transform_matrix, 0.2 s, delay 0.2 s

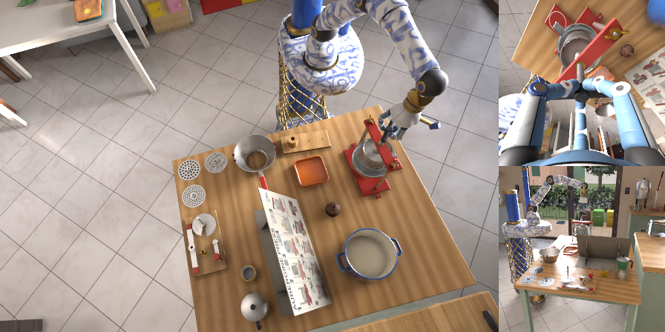R 573 52 331, -5 -11 -99, 23 -97 9, 16, tips 0 -13 143, 11 4 142, -22 10 146. Base. Camera 1011 -451 1264, -43 1 -90, 24 97 -11
matrix: 0.972 0.231 -0.048 0.573 0.225 -0.969 -0.106 0.052 -0.071 0.092 -0.993 0.331; gripper: 0.016; thumb: 0.000 -0.013 0.143; index: 0.011 0.004 0.142; middle: -0.022 0.010 0.146
base: 0.000 0.000 0.000

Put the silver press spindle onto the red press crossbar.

matrix: 0.972 0.230 -0.046 0.573 0.225 -0.969 -0.100 0.049 -0.068 0.087 -0.994 0.332; gripper: 0.021; thumb: 0.000 -0.016 0.143; index: 0.012 0.005 0.143; middle: -0.024 0.011 0.147
